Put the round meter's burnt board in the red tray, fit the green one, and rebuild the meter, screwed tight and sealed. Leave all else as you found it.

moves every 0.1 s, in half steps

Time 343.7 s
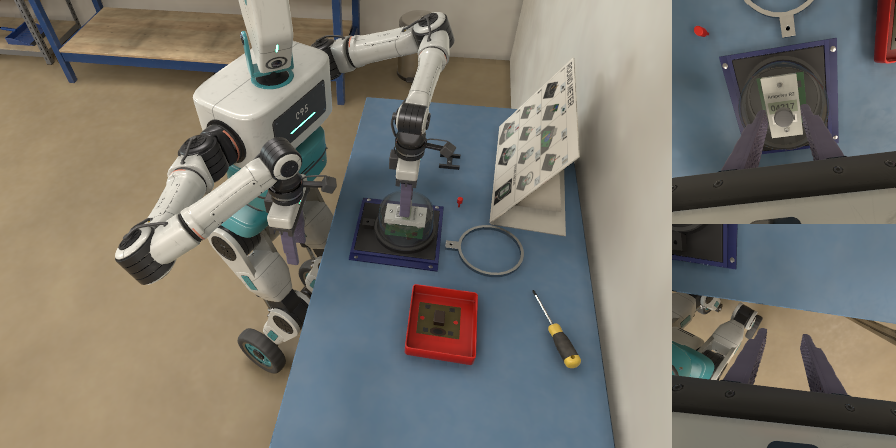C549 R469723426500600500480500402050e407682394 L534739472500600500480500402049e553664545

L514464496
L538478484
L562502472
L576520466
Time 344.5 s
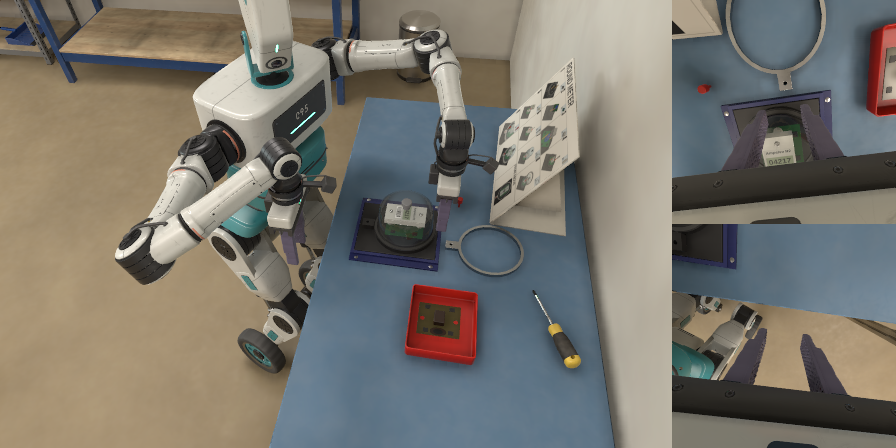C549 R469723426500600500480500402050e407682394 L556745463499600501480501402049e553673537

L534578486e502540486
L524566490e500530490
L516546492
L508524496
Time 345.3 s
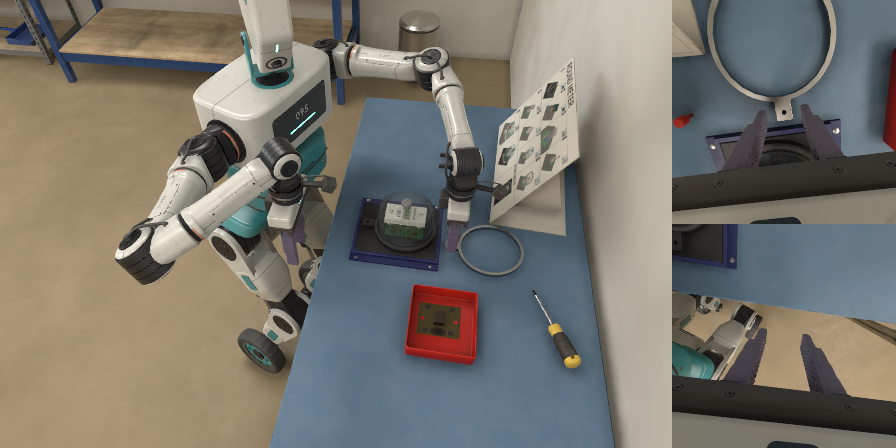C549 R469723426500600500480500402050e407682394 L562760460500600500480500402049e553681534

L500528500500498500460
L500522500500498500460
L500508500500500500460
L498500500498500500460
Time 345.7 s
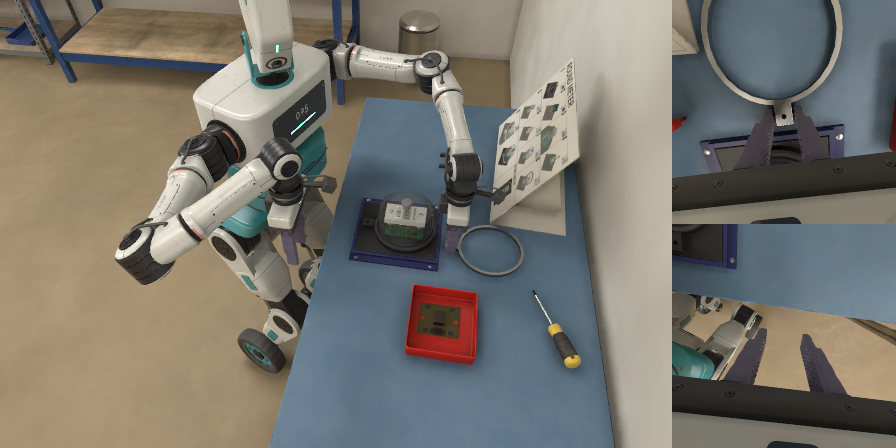C549 R469723426500600500480500402050e407682394 L562764460500600500481500402024e553683533

hold
L500500500500500500500
hold
hold
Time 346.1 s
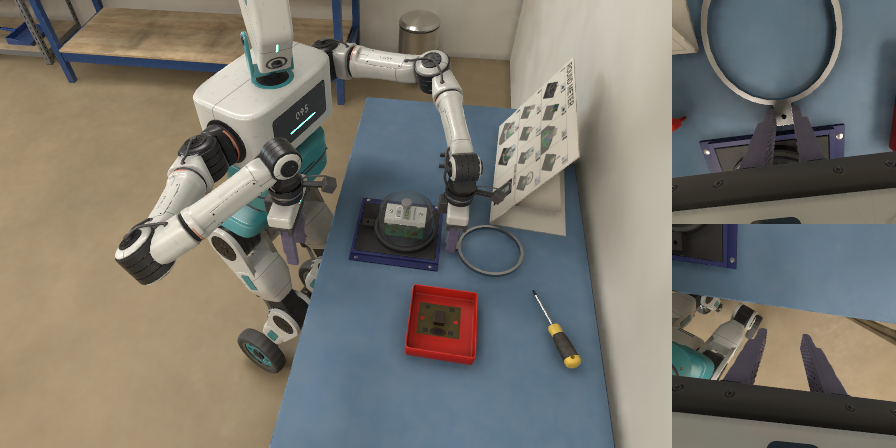C549 R469723426500600500480500402050e407682394 L562764460500600500481500402024e553683534

hold
hold
L500474500
L500448500
L494434502
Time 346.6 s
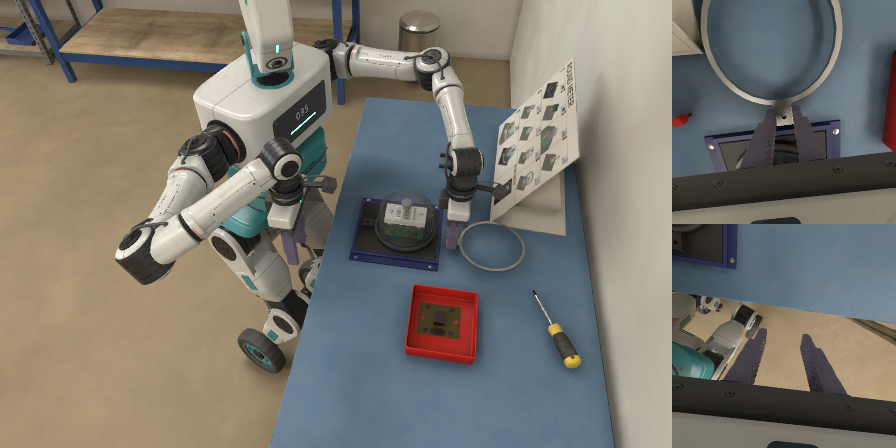C549 R469723426500600500480500402050e407682394 L562758460500600500481500402024e553680534

L484428506
L470418510
L456414514
L438424520e492446520
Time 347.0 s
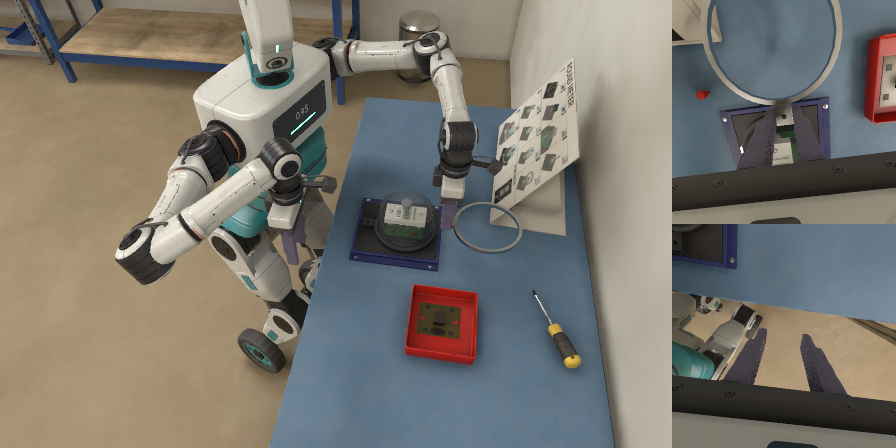C549 R469723426500600500480500402050e407682394 L556741462500600499481500402024e552671538

L426438524
L414454528
L408468530
L406482530
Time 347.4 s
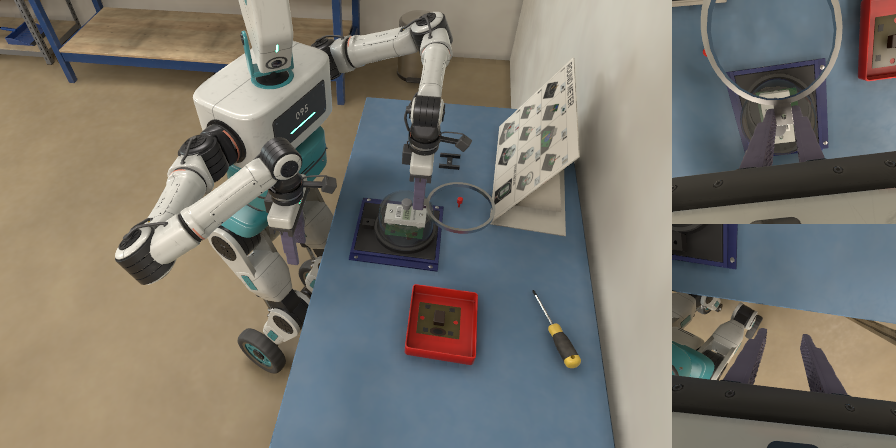C549 R469723426500600500480500402050e407682394 L538730468500600499481500402024e551661543

L402492530e488474506
L402502530e486476500
L406510528e488484494
L426522522e492492490
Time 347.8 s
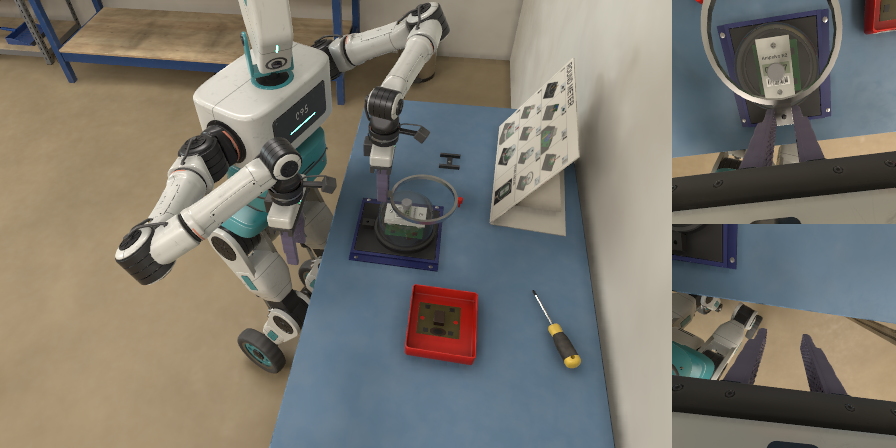C549 R469723426500600500480500402050e407683394 L517730475501600500481500402024e548656543

L450532516
L474538508
L490540502500502500500
L496540500
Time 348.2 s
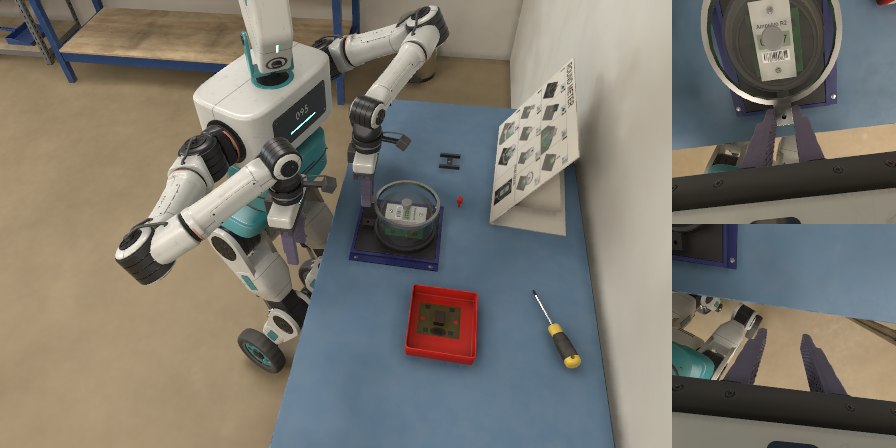C549 R469723426500600500480500402050e407682394 L510738477500600500481500402024e548658541

L500542500
L500542500
L500540500
L500538500
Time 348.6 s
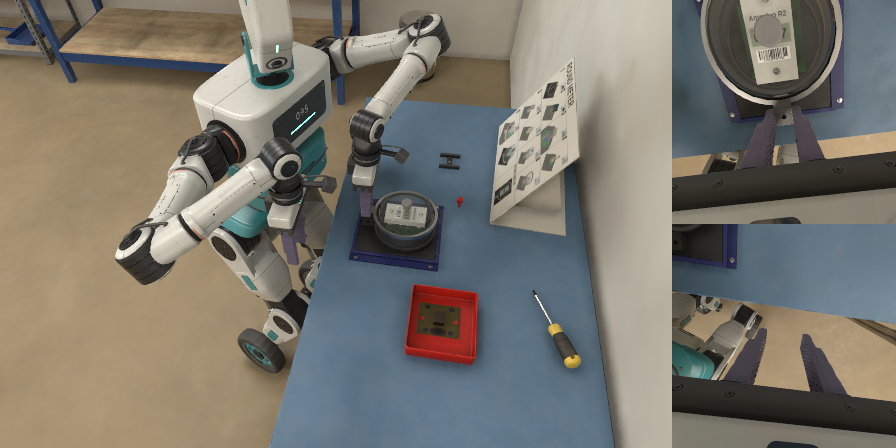C549 R469723426500600500480500402050e407682394 L509748477500600500481500402024e550662539

L500534500
L500520500
hold
L500500500
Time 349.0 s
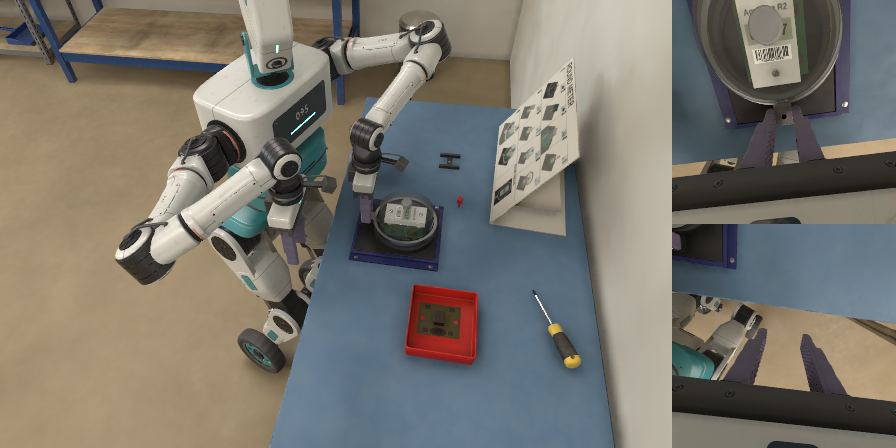C549 R469723426500600500480500402050e407682394 L509753477500600500481500402024e550665538

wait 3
L500502500
L502504500
L500506500
L500508500
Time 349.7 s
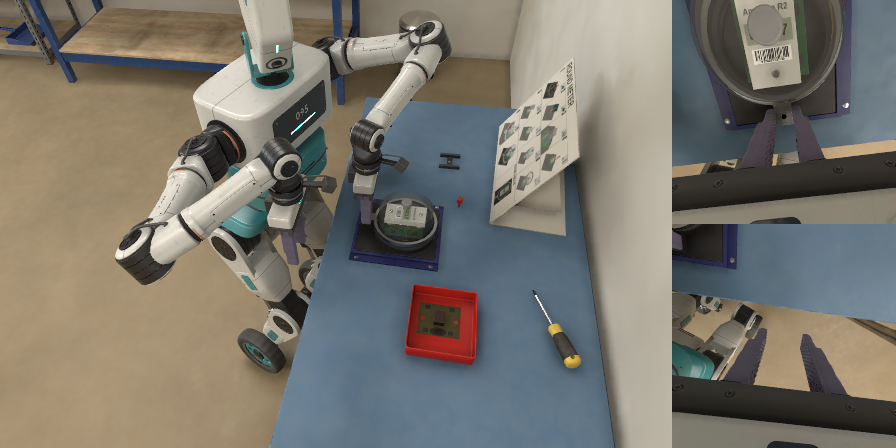C549 R469723426500600500480500402050e407682394 L510754477500600500481500402024e550665537

L500508500
L500508500
L500508500
L500508500
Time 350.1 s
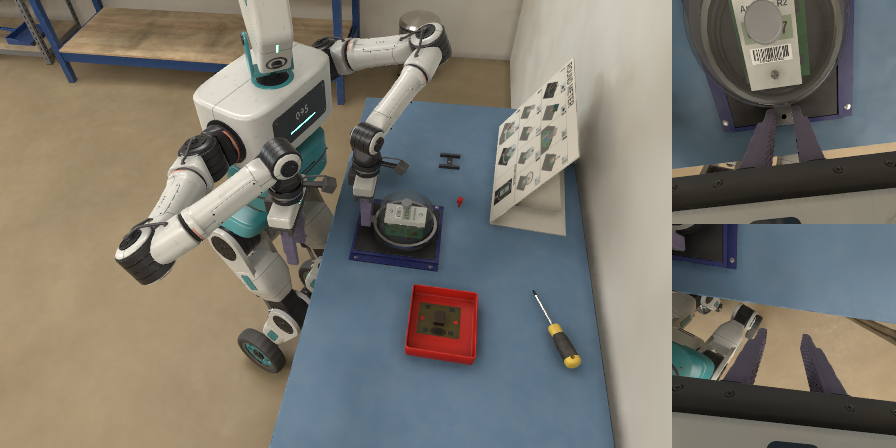C549 R469723426500600500480500402050e407682394 L510756477500600500481500402024e550666537

L500508500
L500506500
hold
hold
L500502500500500500524
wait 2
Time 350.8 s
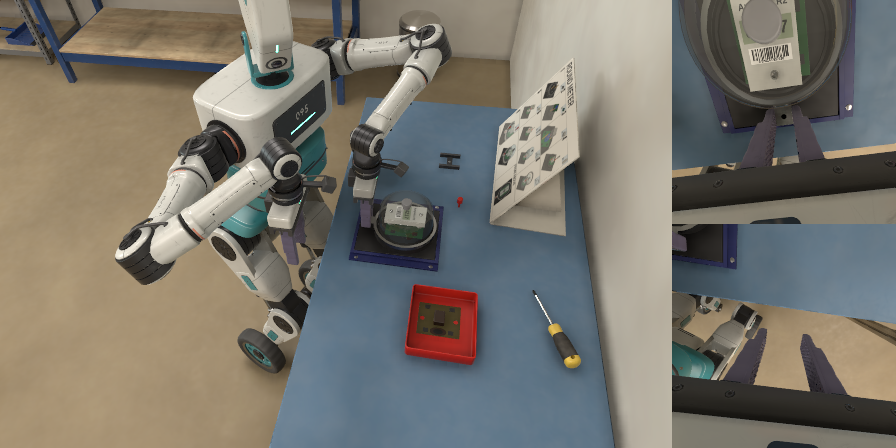C549 R469723426500600500480500402050e407682394 L509756477500600500481500402024e550667536

hold
hold
hold
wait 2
L502474500e496480508
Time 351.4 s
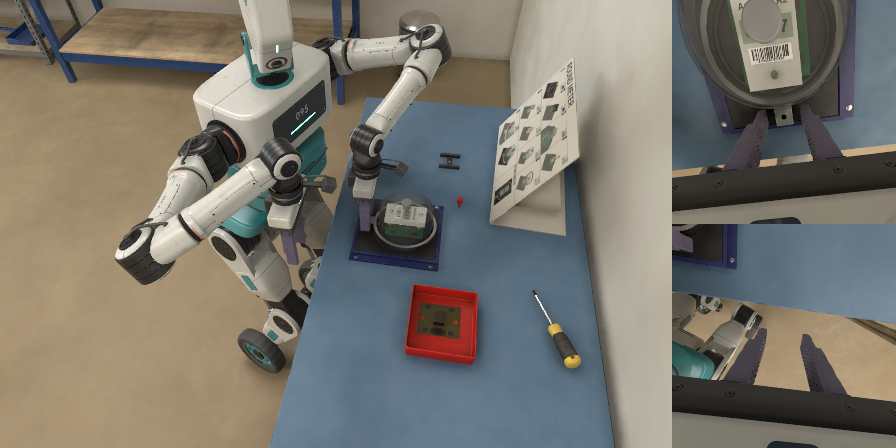C549 R469723426500600500480500402050e407682394 L509757477500600500481500402048e550667536

L502448500500500500490
L506430502
L514424504
L540426512
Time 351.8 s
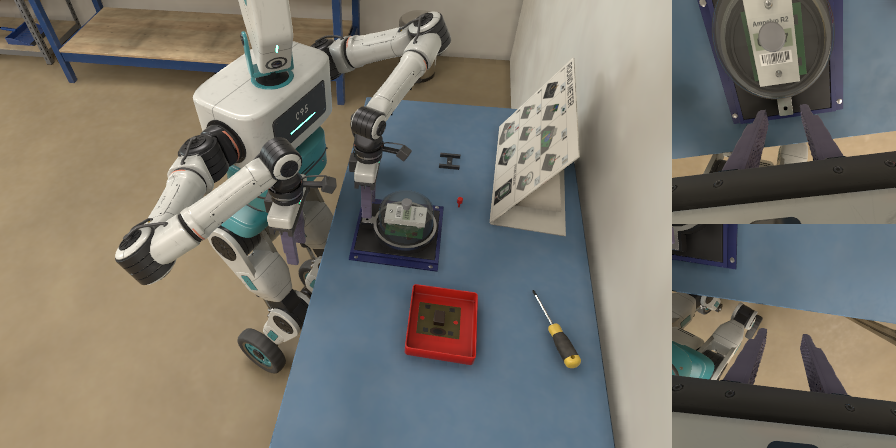C549 R469723426500600500480500402050e407682394 L511743478500600500480500402047e550660541

L566434518
L584446524
L592462526e514496558
L596484528
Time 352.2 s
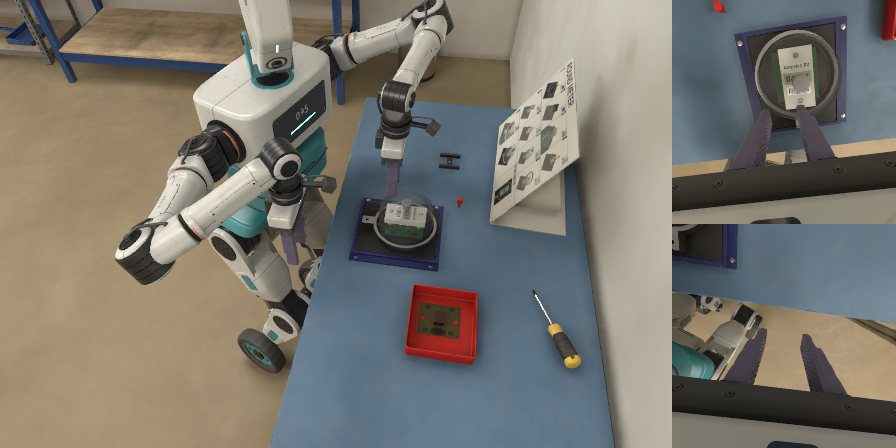C549 R469723426500600500480500402050e407682394 L528731483500600500480499402038e553658554

L600502528
L600520528
L596532528
L588546526
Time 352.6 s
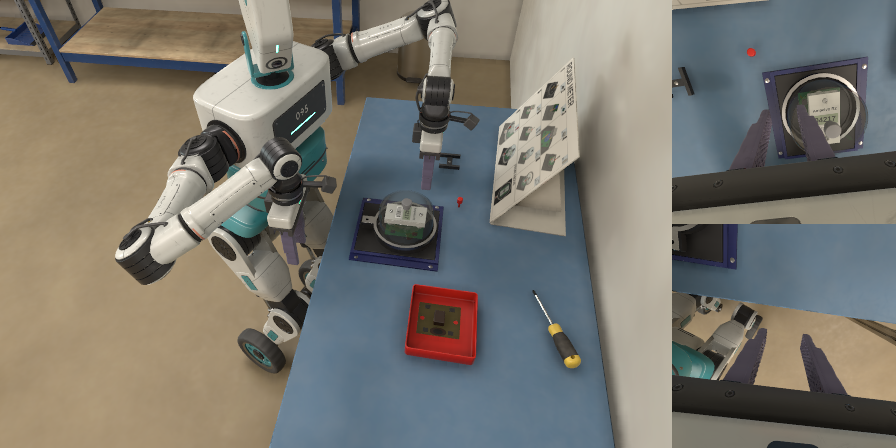C549 R469723426500600500480500402050e407682394 L550734489499600500480500402038e557664564

L582558524
L578568522
L572570520e510532512
L556558514
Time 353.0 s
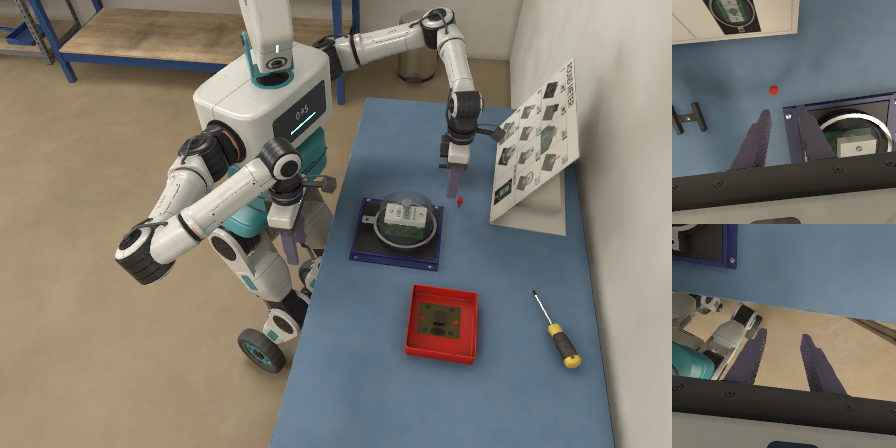C549 R469723426500600500480500402050e407682394 L567748494499600500480500402038e560673568

L540540510
L520522506
L506506502
hold
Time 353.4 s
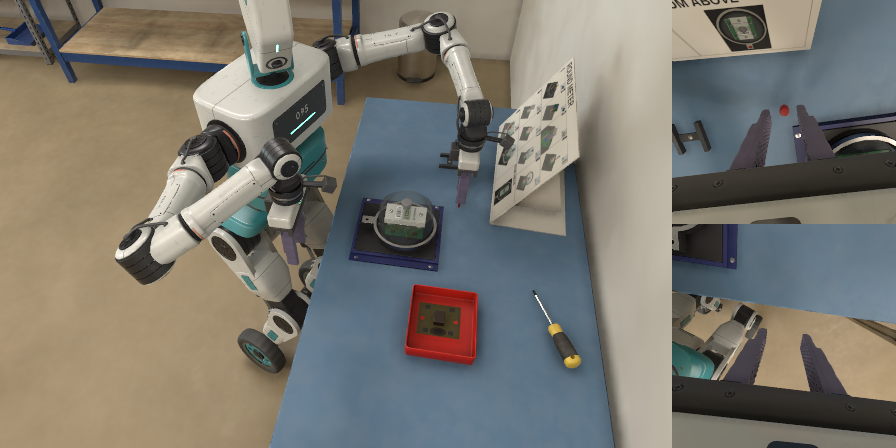C549 R469723426500600500480500402050e407682394 L573754495500600500480500402038e561676569

hold
hold
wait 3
L500498498
hold
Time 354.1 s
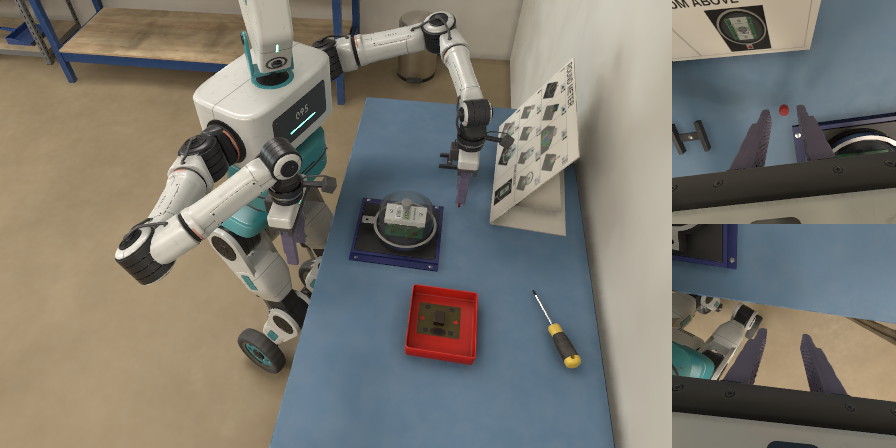C549 R469723426500600500480500402050e407682394 L573754495500600500481500402038e561676569

hold
hold
L500512500
L500524500500502500500
L498528500
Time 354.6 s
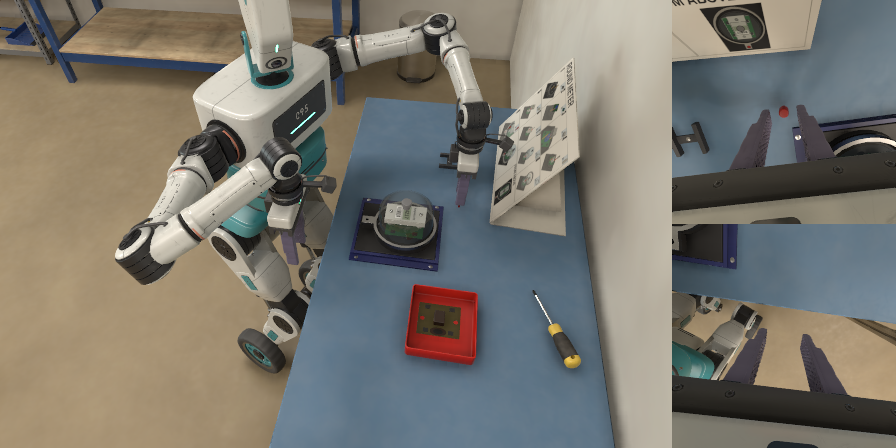C549 R469723426500600500480500402050e407682394 L573756495500600500480500402038e561677568

L498522498
L500512500
L502504500
hold
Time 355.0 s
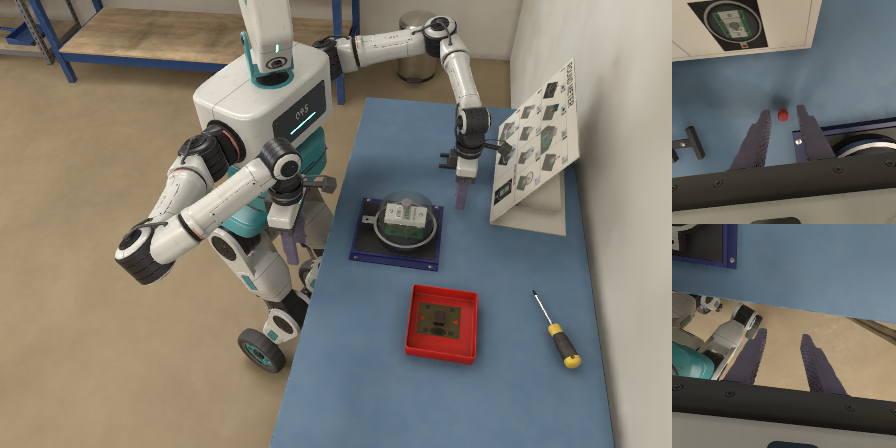C549 R469723426500600500480500402050e407682394 L573759495500600500480500402038e561678568

L500500500500500500462
hold
hold
hold
hold
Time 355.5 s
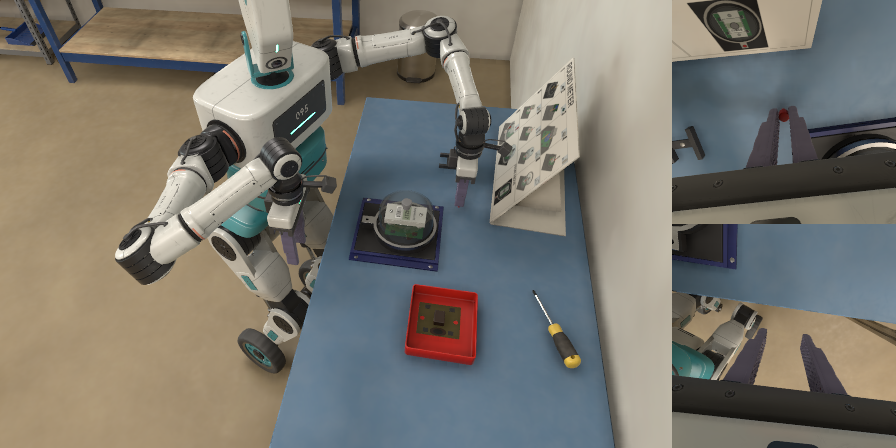C549 R469723426500600500480500402050e407682394 L573759495500600500480500402014e561678568

hold
hold
hold
L498476500
L490450498
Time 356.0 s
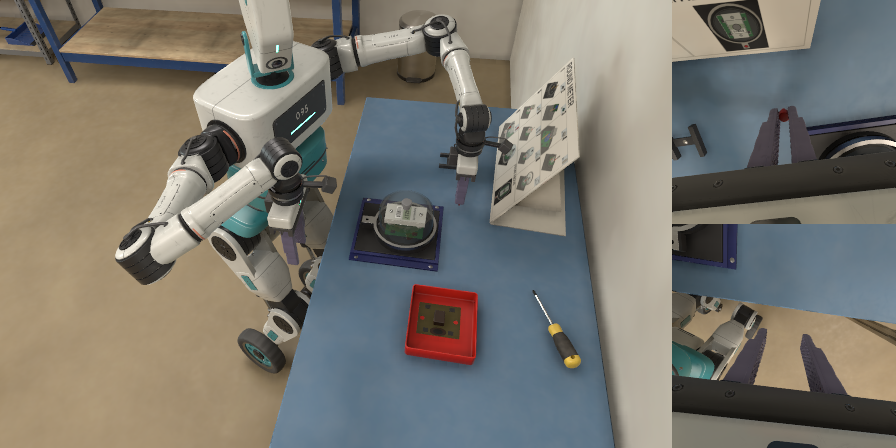C549 R469723426500600500480500402050e407682394 L573755495500600500480500402013e561677568

L468436492
L446434484
L432434480e488458484
L424434478e486456482
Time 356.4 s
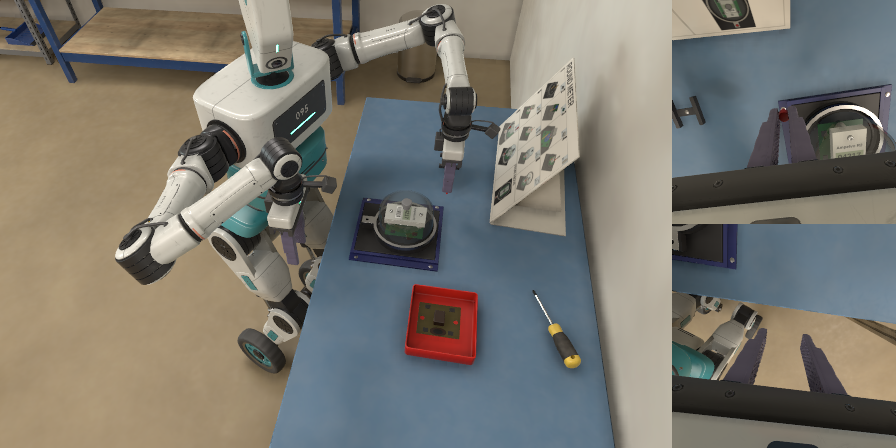C549 R469723426500600500480500402050e407682394 L560741491501600500480500402013e559670567

L418438478e484460478
L414444476
L408460474
L402476472
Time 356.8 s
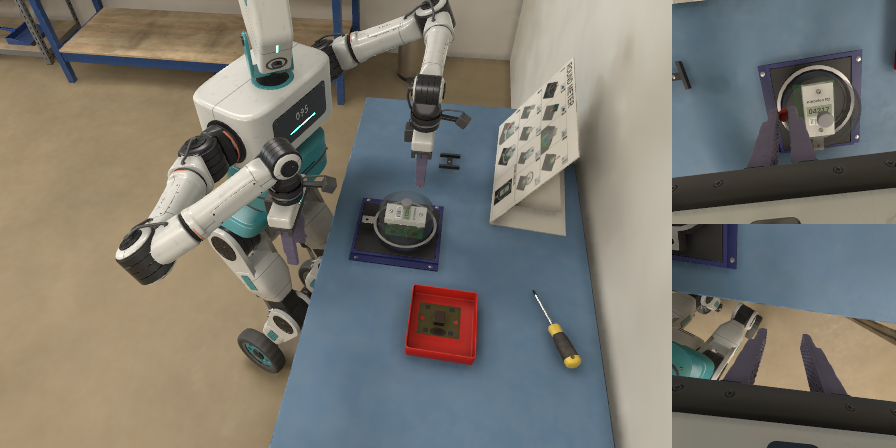C549 R469723426500600500480500402050e407683394 L540730486501600500480500402013e556661561

L400492472
L400504472e480478448
L400516472
L406530472
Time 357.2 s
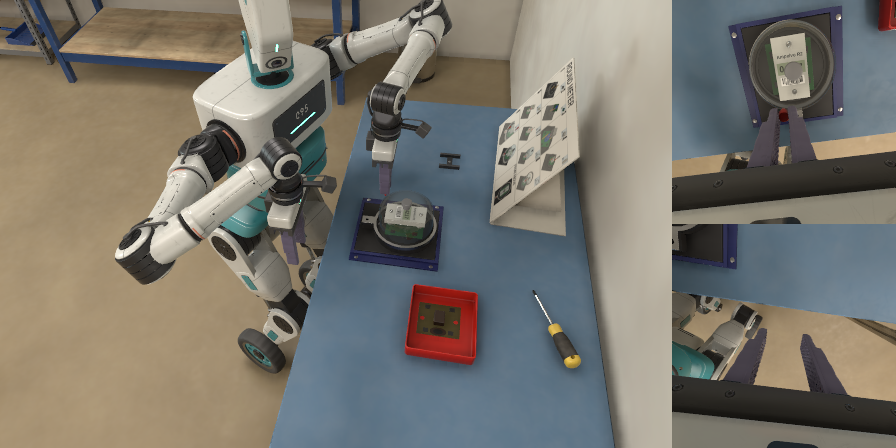C549 R469723426500600500480500402050e407682394 L518732480501600500480501402013e551657549

L430554480
L456572488
L476566494
L490548498
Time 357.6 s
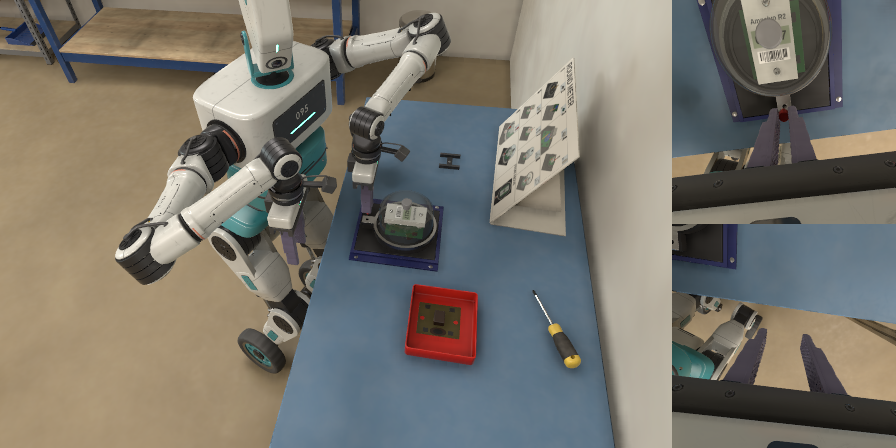C549 R469723426500600500480500402050e407682394 L509746478500600500480500402013e549661539

L498524498e500504496
hold
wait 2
L500500500
hold
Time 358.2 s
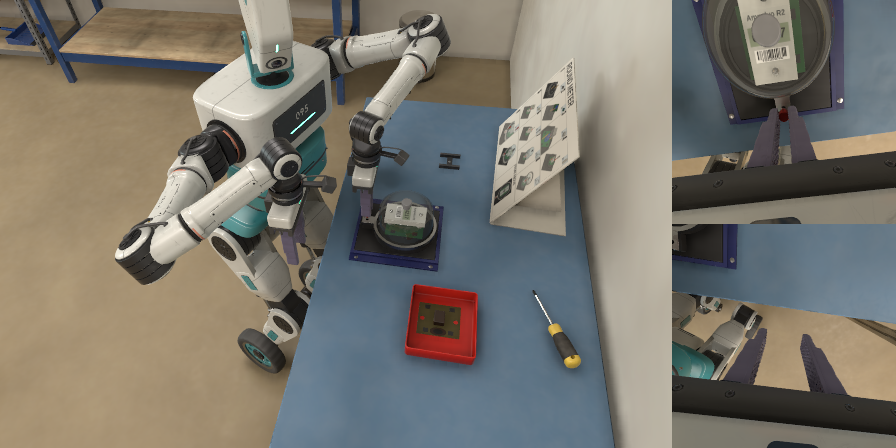C549 R469723426500600500480500402050e407682394 L509748477500600500480500402013e549662538

L500504500
L500508500
L500510502
L500510502
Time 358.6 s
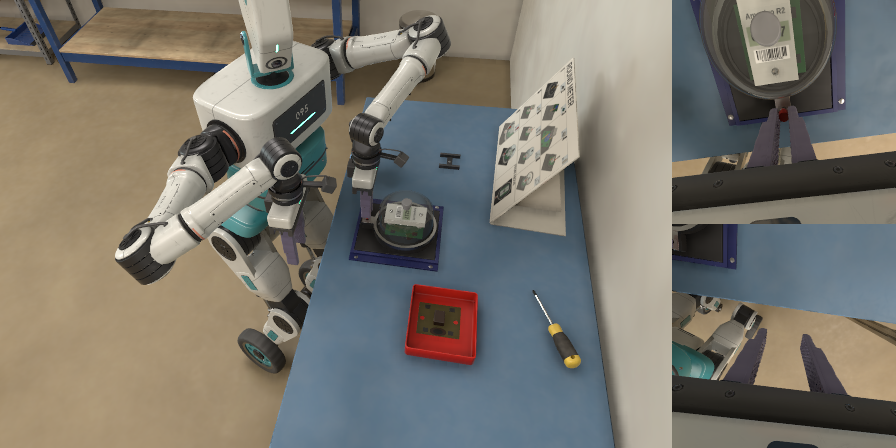C549 R469723426500600500480500402050e407682394 L509749477500600500480500402013e549662538

L500510500
L500510500
L500508500
L500508500
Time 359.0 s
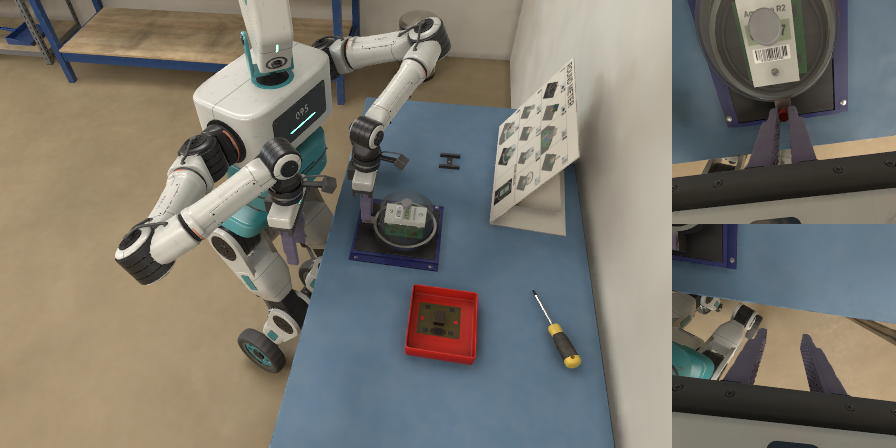C549 R469723426500600500480500402050e407682394 L509751477500600500480500402013e550663538

L500510500
L500510500
L500508500
L500506500
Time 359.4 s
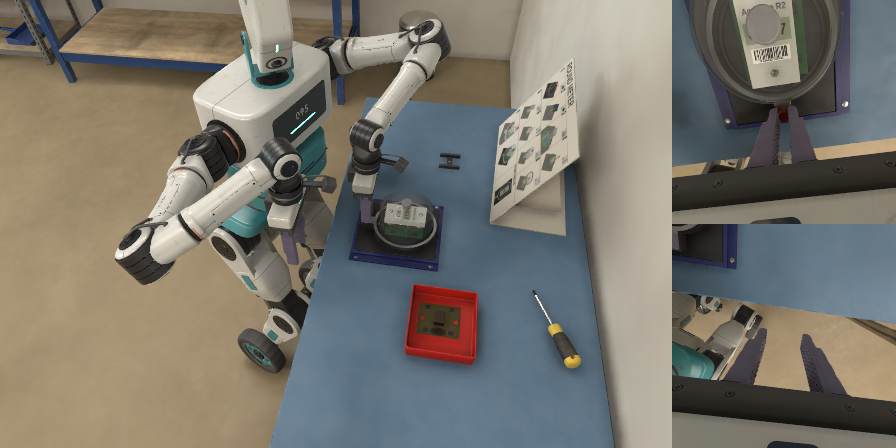C549 R469723426500600500480500402050e407682394 L509753477500600500480500402013e550664537

L500502500
hold
hold
L500504500
L500508500
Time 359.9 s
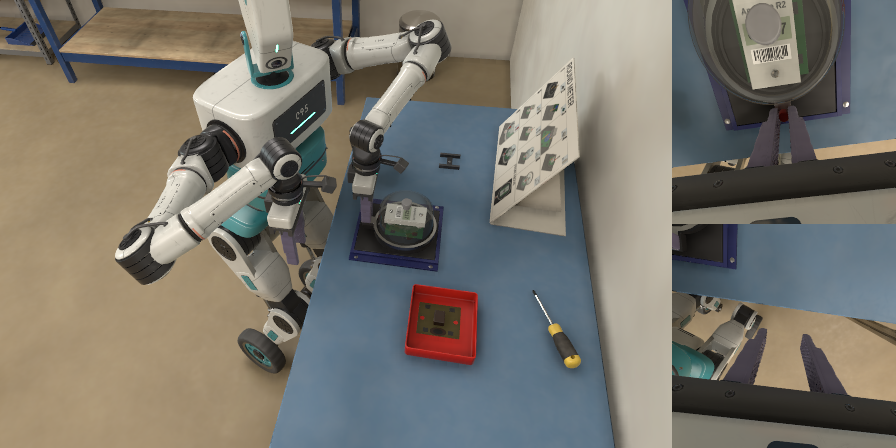C549 R469723426500600500480500402050e407682394 L509754477500600500480500402013e550665537

L500510500
L500512500
hold
hold
L498504500
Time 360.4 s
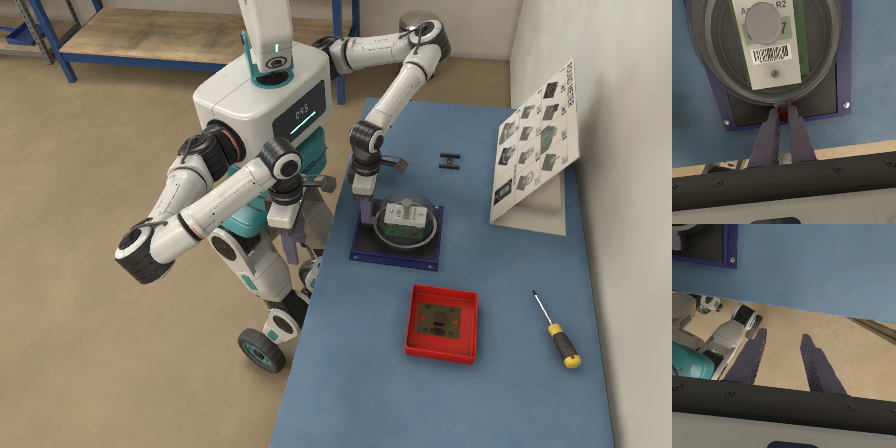C549 R469723426500600500480500402050e407682394 L510754478500600500480500402013e550665537

L498498500
L498496500
L498494500
hold
hold
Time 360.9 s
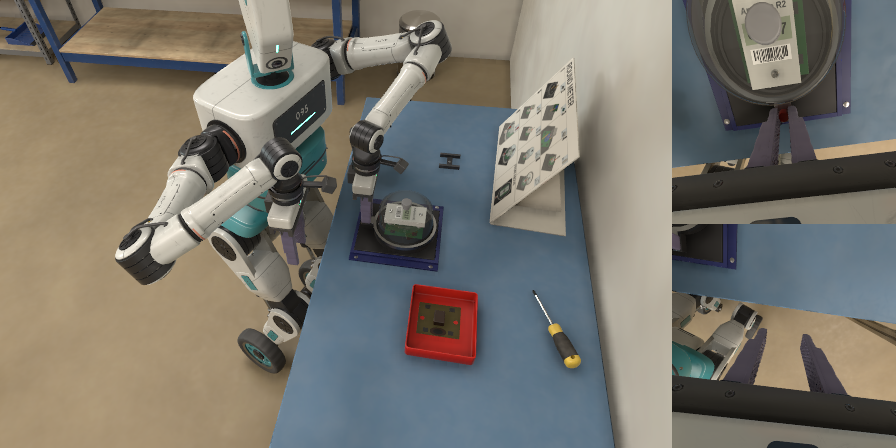C549 R469723426500600500480500402050e407682394 L509754477500600500480500402013e550665537

hold
L500500500
hold
hold
hold
L500500500
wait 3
L500500500500500500524
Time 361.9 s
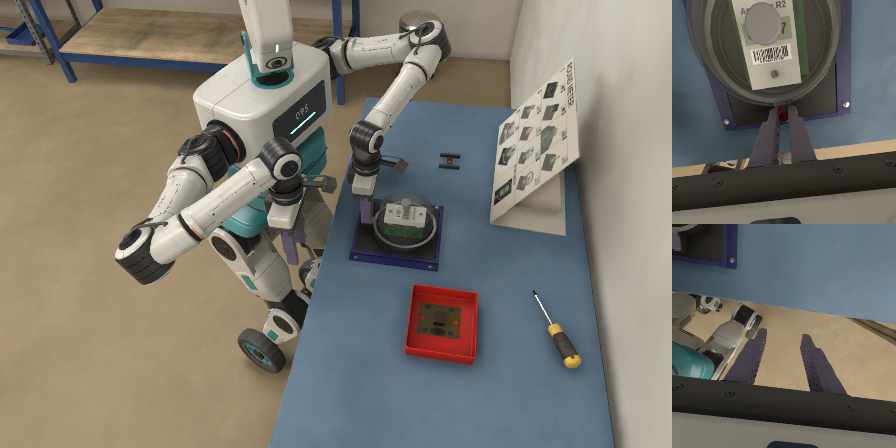C549 R469723426500600500480500402050e407682394 L509754477500600500480500402013e550665537

hold
hold
hold
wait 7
L500500502
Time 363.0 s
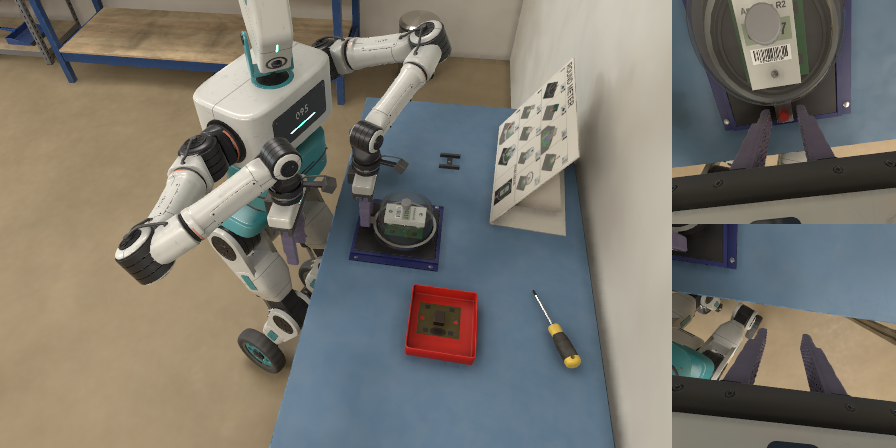C549 R469723426500600500480500402050e407682394 L509754477500600500480500402037e550665537

hold
hold
L500496500
L502474500
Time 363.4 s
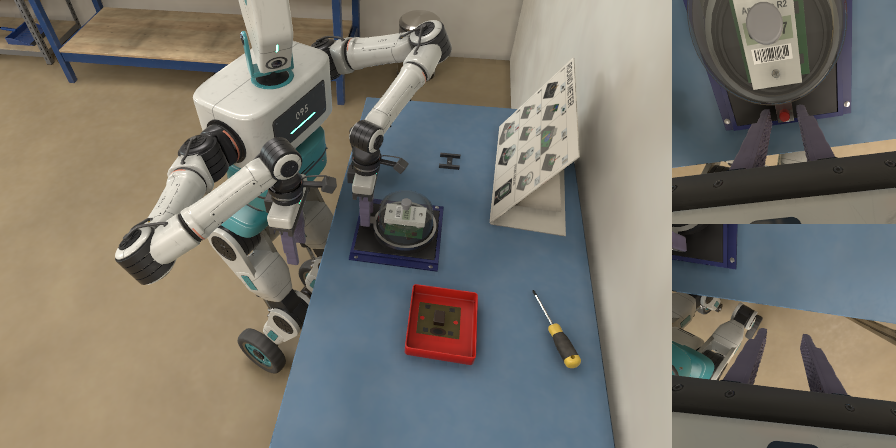C549 R469723426500600500480500402050e407682394 L509754478500600500480500402037e550665537

L504448504500500500513
L512432520
L522428538
L532426552
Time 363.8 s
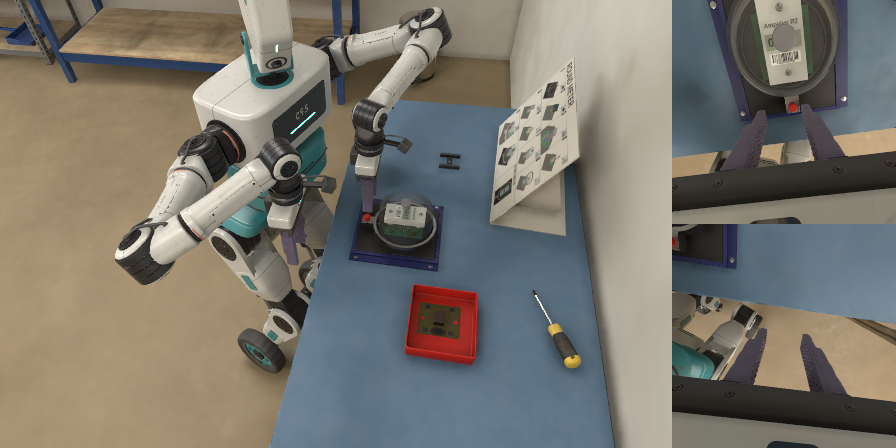C549 R469723426500600500480500402050e407682394 L512740482500600499480499402050e551659545

L536426560
L536428564e504474584
L536428566
L538428566
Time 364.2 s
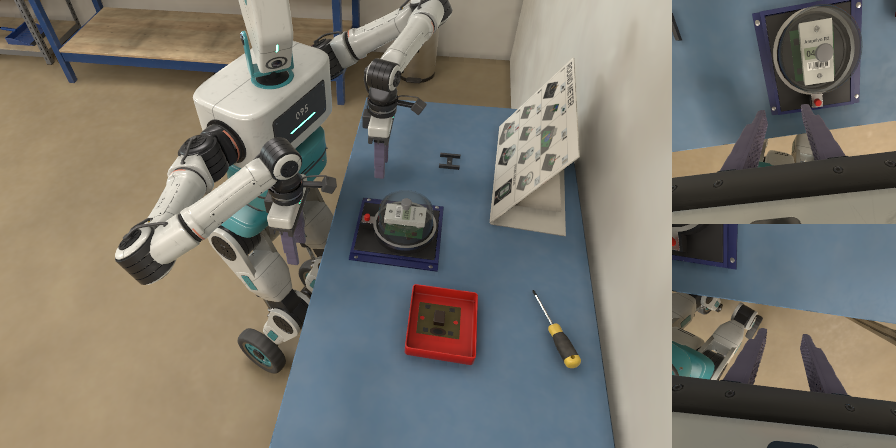C549 R469723426500600500480500402050e407682394 L520724496500600499480499402050e552654564

L538432562
L530444550
L520458536
L512478520
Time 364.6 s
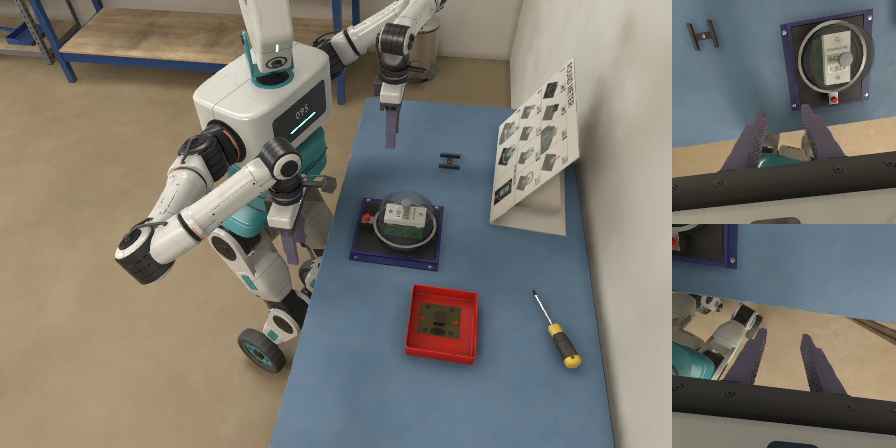C549 R469723426500600500480500402050e407682394 L527711507500600499480499402050e552654578

hold
hold
hold
hold
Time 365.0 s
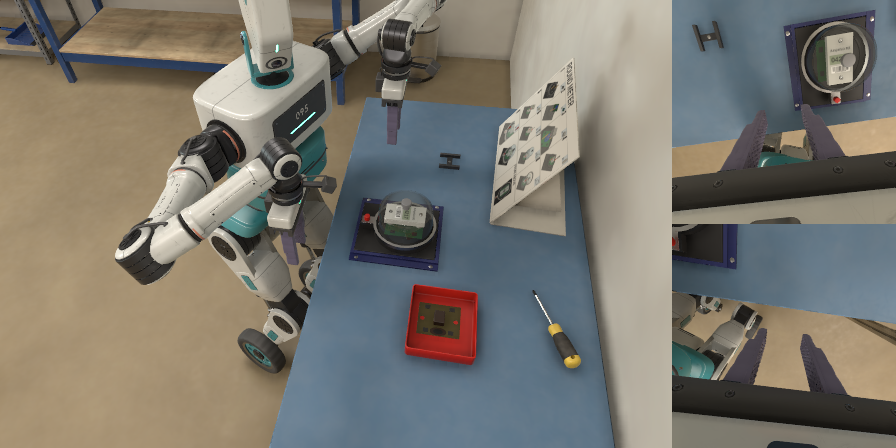C549 R469723426500600500480500402050e407682394 L527710508500600500479500402050e552654578

hold
hold
hold
hold
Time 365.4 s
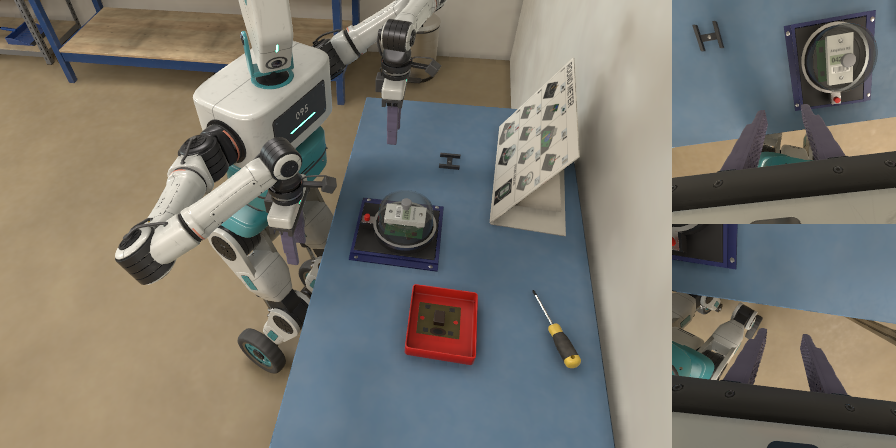C549 R469723426500600500480500402050e407682394 L527710508500600500480500402050e552654578

hold
hold
hold
hold
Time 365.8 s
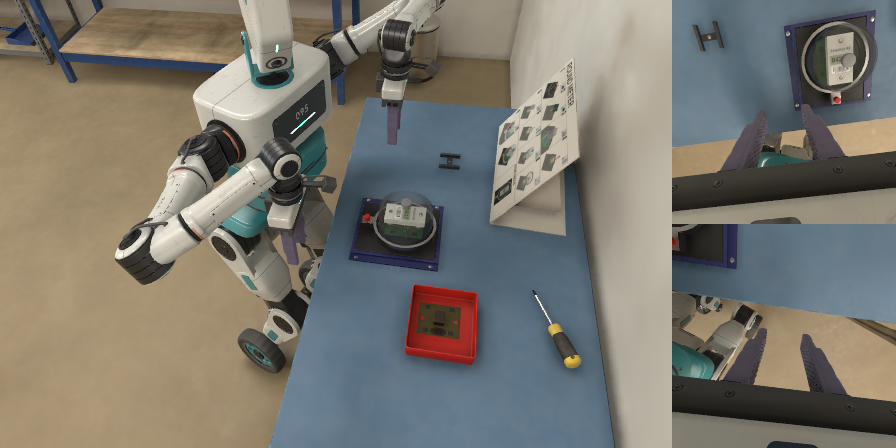C549 R469723426500600500480500402050e407682394 L527710508500600500480500402050e552654578

done
